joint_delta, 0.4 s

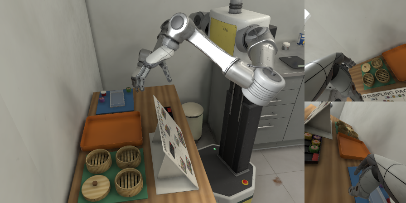R joints 12 74 -45 123 42 -37 26, 505 -340 963, 1 1 -100, 84 55 2, 24, tips 14 23 134, 17 79 136, 7 47 80, -11 44 71. L joints 63 64 -35 124 64 -98 63, 624 255 1330, 0 0 -100, -100 0 0, 104, tips 9 10 133, 25 -112 135, 7 -113 135, -11 -113 131. Torso joints 891. Base. Camera 921 1012 1769, -29 -79 -55, -92 38 -6

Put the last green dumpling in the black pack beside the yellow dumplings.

R562591440394742629302501t500499500i500499500m500500500r500500499 B500500500
